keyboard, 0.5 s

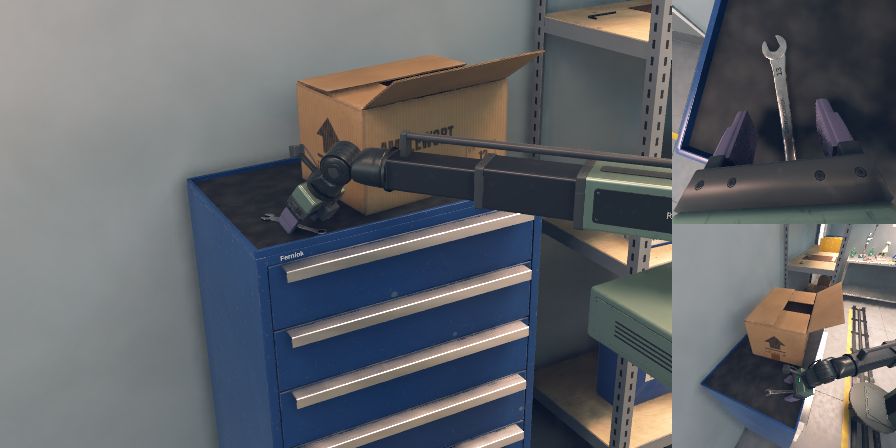R -106 704 1634, -49 76 42, 65 0 76, 66. Camera 730, -2 40 91, 100 5 0

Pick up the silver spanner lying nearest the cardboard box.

> f8
